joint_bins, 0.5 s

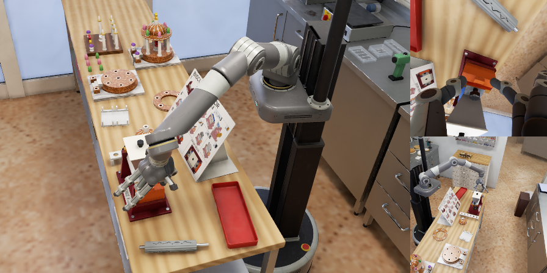R joints -53 58 -16 61 -26 83 -8, 590 424 187, 9 -28 -95, 88 47 -6, 51, tips 0 -39 176, 30 123 159, 0 36 178, -30 124 158. Torso joints 897. Base. Camera 625 1538 1333, -14 -76 -64, -99 13 5

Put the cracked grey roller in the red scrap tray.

137 142 164 124 133 93 59 86 128 128 128 128 129 127 128 128 128 128 128 128 128 128 128 128
